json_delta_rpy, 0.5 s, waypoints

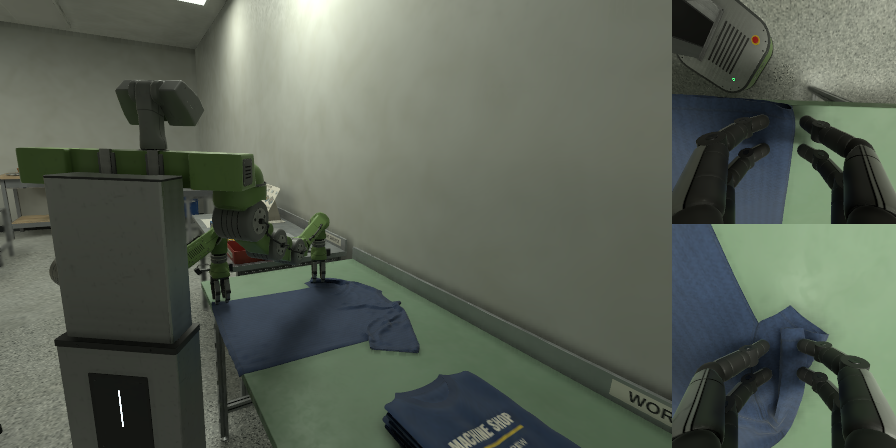R 664 -335 854, 0 0 -100, 97 22 0, 30, tips 18 -23 146, 18 23 147, -18 23 147, -18 -23 147. L 415 13 846, 0 0 -100, 83 56 0, 33, tips 19 24 146, 18 -24 147, -18 -24 147, -18 24 146. Base. Camera -813 -521 1435, 97 7 -22, 8 -100 3

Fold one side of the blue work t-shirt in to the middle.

{"right": {"position": {"x": 1.2, "y": 0.1, "z": -11.3}, "rotation": {"roll": -0.1, "pitch": -0.3, "yaw": 0.0}, "thumb": {"thumb_x": 0.0, "thumb_y": 0.6, "thumb_z": 0.1}, "index": {"index_x": 0.0, "index_y": 0.7, "index_z": 0.2}, "middle": {"middle_x": 0.0, "middle_y": 0.8, "middle_z": 0.2}, "ring": {"ring_x": 0.0, "ring_y": -0.3, "ring_z": 0.1}}, "left": {"position": {"x": 0.0, "y": 0.5, "z": -11.6}, "rotation": {"roll": -0.1, "pitch": -0.2, "yaw": 0.0}, "thumb": {"thumb_x": 0.0, "thumb_y": 0.2, "thumb_z": 0.0}, "index": {"index_x": 0.0, "index_y": -0.4, "index_z": 0.2}, "middle": {"middle_x": 0.0, "middle_y": 0.2, "middle_z": 0.1}, "ring": {"ring_x": 0.0, "ring_y": 0.5, "ring_z": 0.5}}}
